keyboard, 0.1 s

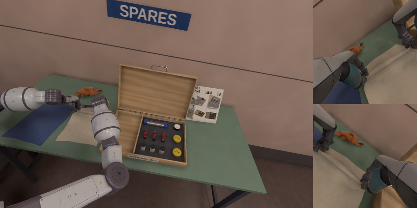R -286 868 787, 0 100 1, -3 -1 100, 0, tips 22 48 153, 30 63 155, 7 59 152. L -499 871 798, 1 100 0, -15 0 -99, 0, tips 19 -59 150, 32 -67 154, 4 -67 153. Base. Camera 928, 9 67 74, 99 -13 0

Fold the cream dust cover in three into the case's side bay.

R> r13 s3 L> r13 s2
